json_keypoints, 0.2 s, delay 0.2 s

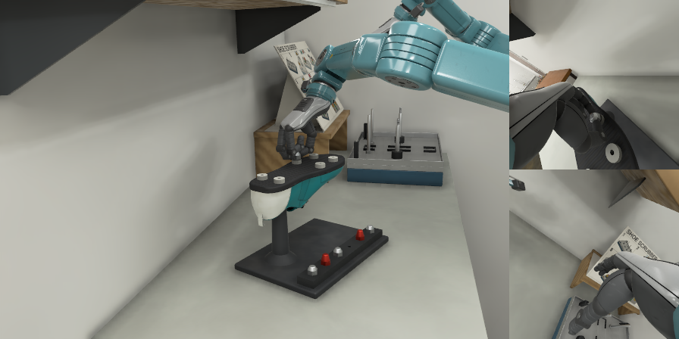R 532 -196 353, 0 0 -100, 100 0 0, 96, tips 15 -12 123, 21 106 124, 4 106 125. L 602 212 197, 0 0 -100, -35 -94 0, 7, tips 18 -31 106, 18 -61 107, 7 -44 70. Base. Camera 196 1125 470, 47 -84 -28, -88 -48 -5
{"right": {"points": [532.4, -195.7, 473.5, 474.3, -195.7, 353.5, 590.3, -195.7, 353.4], "thumb": [15.0, -12.0, 123.1], "index": [21.2, 105.6, 124.3], "middle": [4.0, 106.3, 125.3]}, "left": {"points": [601.7, 211.3, 316.5, 597.5, 199.1, 196.5, 606.7, 223.9, 196.6], "thumb": [17.7, -31.1, 106.0], "index": [18.0, -61.1, 107.3], "middle": [6.6, -44.0, 69.5]}, "base": [0.0, 0.0, 0.000]}

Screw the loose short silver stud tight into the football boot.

{"right": {"points": [532.5, -195.7, 473.3, 474.4, -195.6, 353.3, 590.4, -195.6, 353.3]}, "left": {"points": [604.2, 212.9, 315.7, 596.2, 206.6, 195.7, 611.5, 219.5, 195.7], "thumb": [17.7, -36.1, 104.0], "index": [19.0, -55.1, 105.3], "middle": [6.6, -44.1, 64.8]}, "base": [-0.3, 0.2, 0.000]}
